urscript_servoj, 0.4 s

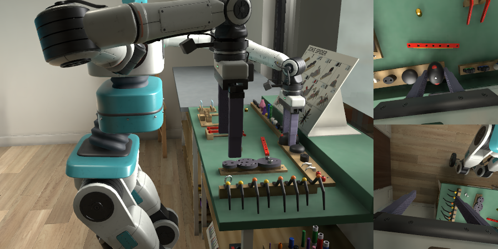R joints 48 106 -35 127 -73 95 -153, 281 -423 225, 0 0 -100, 0 100 0, 128. L joints 85 8 -103 53 -86 76 -134, 576 71 27, 0 0 -100, -1 100 0, 53. Torso joints 327. Base. Camera 161 -1146 497, 4 95 -31, 100 -5 -2
servoj([0.8425, 1.8456, -0.6106, 2.2168, -1.2740, 1.6569, -2.6672]) # right
rq_move(0) # right
servoj([1.4753, 0.1364, -1.7943, 0.9287, -1.5080, 1.3282, -2.3333]) # left
rq_move(150) # left
set_torso([0.327])
set_base([0.000, 0.000, 0.0000])

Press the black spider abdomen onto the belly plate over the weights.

servoj([0.8421, 1.8484, -0.6178, 2.2193, -1.2769, 1.6492, -2.6685]) # right
servoj([1.5235, 0.1431, -1.8080, 0.9600, -1.4713, 1.3479, -2.3174]) # left
rq_move(169) # left
set_torso([0.329])
set_base([0.000, 0.000, 0.0005])
